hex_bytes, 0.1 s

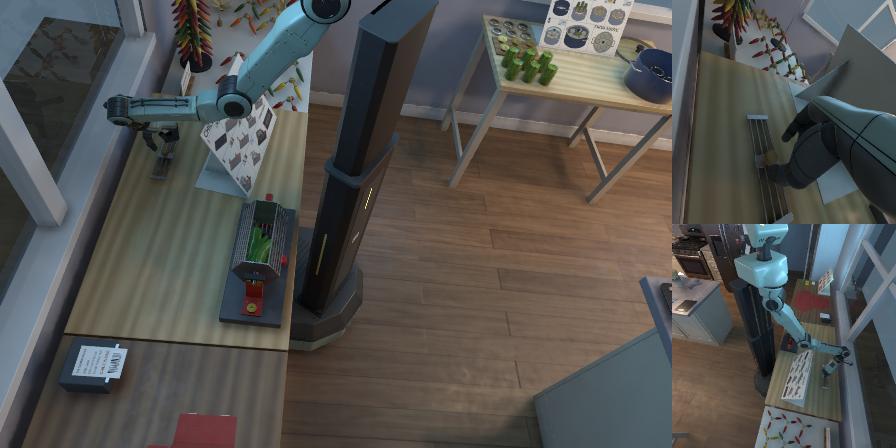R -414 1276 1177, 0 100 0, 66 0 75, 28, tips 20 23 148, 20 89 150, 8 52 89, -13 49 79. Base. Camera 1352, 12 81 57, 99 -15 0

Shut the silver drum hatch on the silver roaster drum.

7FF803863800800800CD48008008008008008008008008008017F4803800800800
